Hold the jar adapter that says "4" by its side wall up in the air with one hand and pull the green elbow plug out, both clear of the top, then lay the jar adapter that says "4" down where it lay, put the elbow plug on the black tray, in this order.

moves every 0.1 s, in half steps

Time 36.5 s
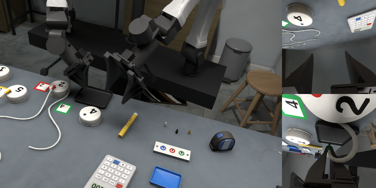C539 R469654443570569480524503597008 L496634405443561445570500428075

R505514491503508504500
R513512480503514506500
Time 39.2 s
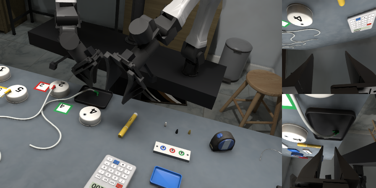C539 R475651444566572480533497594027 L496634405443561445570500428075

R419378513496532476500
R411400516496530478500
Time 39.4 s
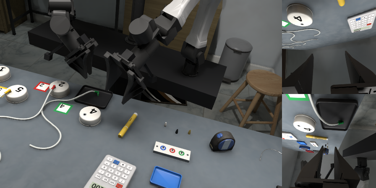C539 R469637442568567470540500591027 L496634405443561445570500428075

R420434521499524482500
R439460522500516488500
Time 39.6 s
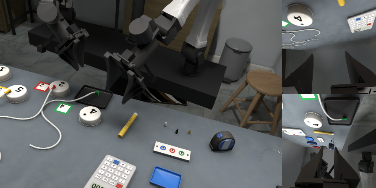C539 R462631442567564463547501588027 L496634405443561445570500428075

R463478520
hold
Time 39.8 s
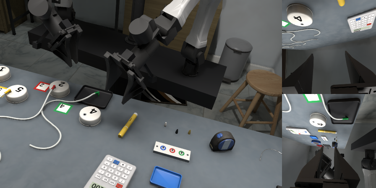C539 R458629442567562460551501586027 L496634405443561445570500428075

R495494517503500495500
hold
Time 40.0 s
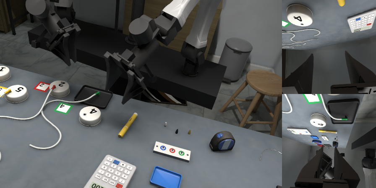C539 R457629443567562460551500586027 L496634405443561445570500428075

hold
R500496514
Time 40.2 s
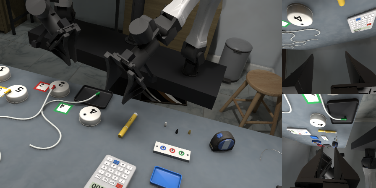C539 R457629443567562460551500586027 L496634405443561445570500428075

hold
hold
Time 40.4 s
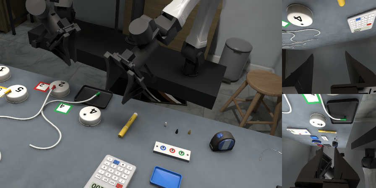C539 R457629443567562460551500586027 L496634405443561445570500428075

hold
hold
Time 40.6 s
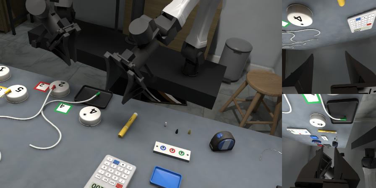C539 R457628443567562460551500586027 L496634405443561445570500428075

hold
hold
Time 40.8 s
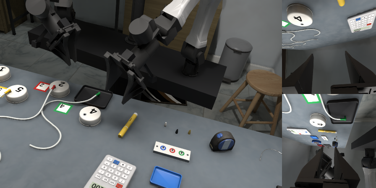C539 R457628443567562460551500586027 L496634405443561445570500428075

hold
hold
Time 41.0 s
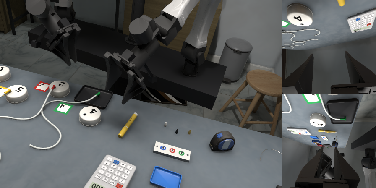C539 R457628443567562460551500586027 L496634405443561445570500428075

hold
hold
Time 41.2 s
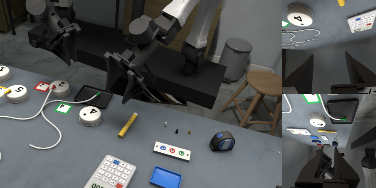C539 R457628443567562460551500586027 L496634405443561445570500428075

hold
hold
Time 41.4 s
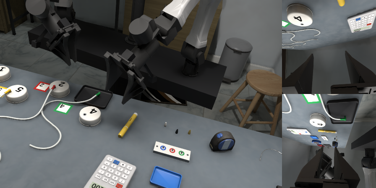C539 R457628443567562460551500586027 L496634405443561445570500428075

hold
hold
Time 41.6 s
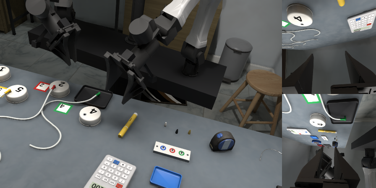C539 R457628443567562460551500586027 L496634405443561445570500428075

hold
hold
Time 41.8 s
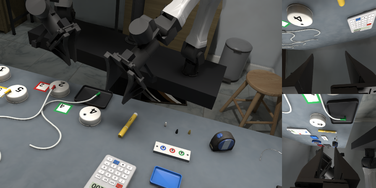C539 R457628443567562460551500586027 L496634405443561445570500428075

hold
hold
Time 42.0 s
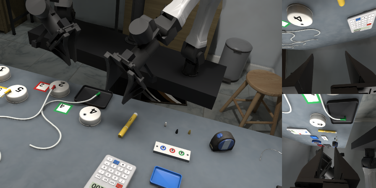C539 R457628443567562460551500586027 L496634405443561445570500428075

done
